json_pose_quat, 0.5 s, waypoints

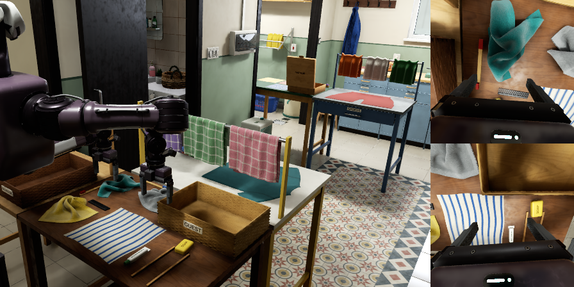R 416 -270 168, 0 0 -100, 0 -100 0, 110. L 548 135 99, 0 0 -100, 0 -100 0, 110. Base. Camera -556 -1096 839, 81 48 -34, 52 -85 3
{"right": {"position": [0.416, -0.270, 0.168], "rotation": [0.000, -1.000, 0.000, 0.001], "gripper": 0.110}, "left": {"position": [0.548, 0.135, 0.099], "rotation": [0.001, -1.000, 0.000, 0.000], "gripper": 0.110}, "base": [0.000, 0.000, 0.000]}

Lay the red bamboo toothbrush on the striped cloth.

{"right": {"position": [0.417, -0.270, 0.168]}, "left": {"position": [0.547, 0.163, 0.091], "rotation": [0.002, -1.000, 0.016, 0.001], "gripper": 0.070}}
